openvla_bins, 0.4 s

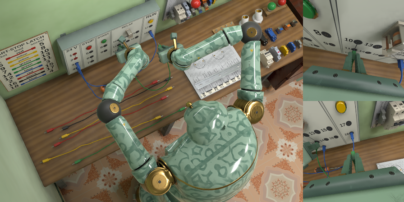R 48 -242 1781, -39 -34 86, 88 -42 23, 11. L -137 -243 1795, -40 -33 86, 87 -43 24, 11. Base. Camera 2606, 10 -33 -94

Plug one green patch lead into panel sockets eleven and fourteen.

128 128 128 128 128 128 0 123 121 131 129 128 129 0 128 128 128
